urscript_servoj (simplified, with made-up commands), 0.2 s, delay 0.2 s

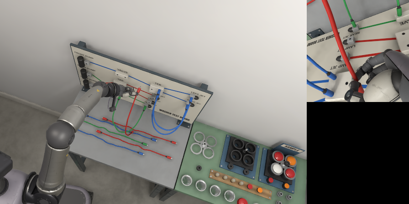R joints 151 7 -12 90 -69 -38 -52, 556 -423 336, 21 -98 -6, 42 15 -90, 0, tips 15 31 90, 16 46 92, 5 38 53, -8 37 46. Torso joints 844. Base. Camera -23 -455 1443, 45 -3 -89, 15 -98 11
servoj([2.6286, 0.1227, -0.2093, 1.5768, -1.2085, -0.6574, -0.9120])
rq_move(255)
set_thumb([0.015, 0.031, 0.090])
set_index([0.016, 0.046, 0.092])
set_middle([0.005, 0.038, 0.053])
set_ring([-0.008, 0.037, 0.046])
set_torso([0.844])
set_base([0.000, 0.000, 0.0000])

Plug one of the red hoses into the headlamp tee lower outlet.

servoj([2.4287, 0.2510, 0.0680, 1.4637, -0.9761, -0.8242, -1.1416])
set_thumb([0.017, 0.045, 0.083])
set_index([0.019, 0.032, 0.083])
set_base([0.000, 0.000, 0.0001])
